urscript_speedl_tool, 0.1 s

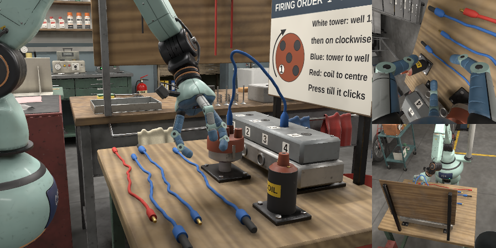R 45 198 733, 25 78 -57, -17 61 77, 73, tips 0 -44 147, 39 23 147, -38 22 147. Base. Camera 326, 0 21 98, 100 1 0

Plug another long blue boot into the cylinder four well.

speedl(in_tool([-0.109, -0.088, 0.217, 0.43, 0.33, -0.08]), a=5)
rq_move(124)
set_thumb([0.000, 0.000, 0.000])
set_index([0.000, 0.000, 0.000])
set_middle([0.000, 0.000, 0.000])
set_base([0.000, 0.000, 0.00])
